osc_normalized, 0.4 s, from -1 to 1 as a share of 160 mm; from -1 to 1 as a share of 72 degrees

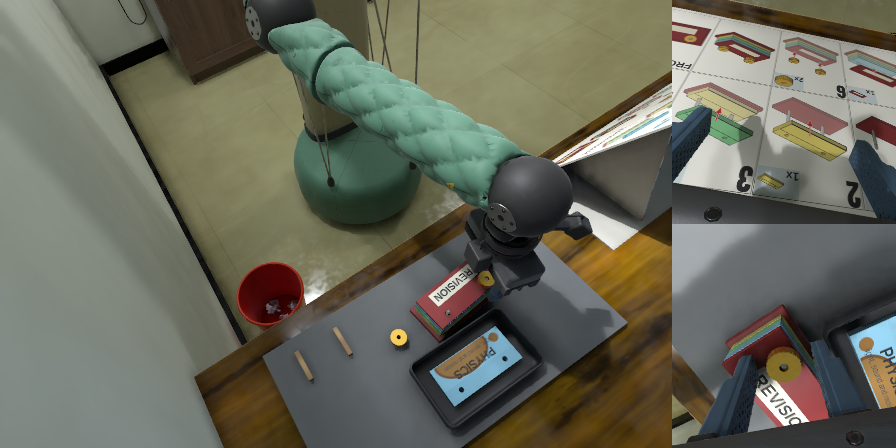R 875 -264 66, 0 0 -100, 97 -23 0, 44. L 806 195 246, 0 0 -100, 0 100 0, 110. Base. Camera 1020 -542 654, -51 20 -84, 50 86 -10

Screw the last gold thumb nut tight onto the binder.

[-0.003, -0.010, 0.101, 0.004, -0.001, 0.091, 0.19, 0.000, 0.000, 0.000, 0.000, 0.000, 0.000, -1.00, 0.000, 0.000, 0.000]
